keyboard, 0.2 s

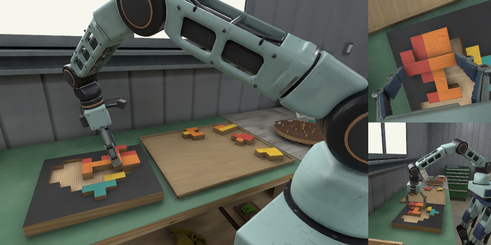R -227 376 632, 22 97 10, 39 0 -92, 118. Camera 438, 1 37 93, 100 -3 0

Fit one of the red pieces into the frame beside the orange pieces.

> f6 x10
